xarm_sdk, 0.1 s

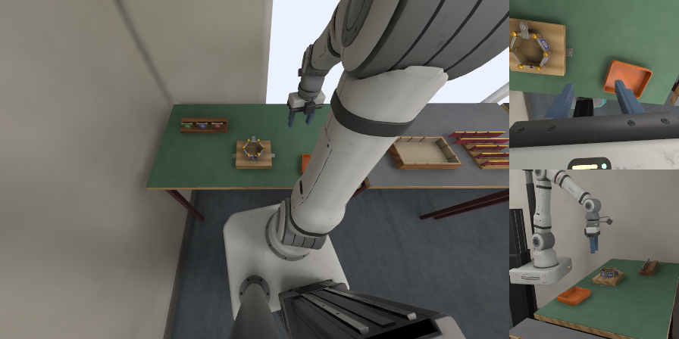R 423 -133 232, 0 -1 -100, 0 -100 1, 61. Base. Camera -12 136 706, 49 -10 -87, -21 -98 0
arm.set_servo_cartesian([422.7, -132.5, 232.3, 179.5, 0.1, -0.1])
arm.set_gripper_position(470)
base.move(0.0, 0.0, 0.0)

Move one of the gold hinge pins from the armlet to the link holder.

arm.set_servo_cartesian([420.6, -75.9, 218.2, 180.0, 0.0, -0.1])
arm.set_gripper_position(199)
base.move(-0.1, 0.0, 0.0)
